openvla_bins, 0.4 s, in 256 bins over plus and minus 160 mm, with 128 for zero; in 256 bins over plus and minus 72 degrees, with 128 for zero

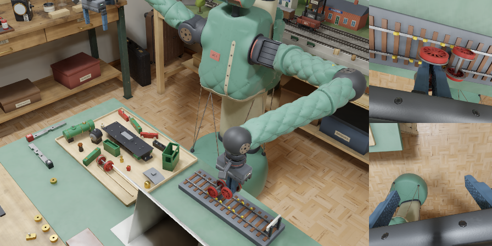R -410 -459 1810, 0 80 60, -79 -37 49, 110. L 156 220 1302, -1 80 60, -72 -43 55, 7. Base. Camera 1047, 1 -80 -60

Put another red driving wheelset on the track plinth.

128 128 128 128 128 128 255 128 135 133 128 128 128 0 128 128 128
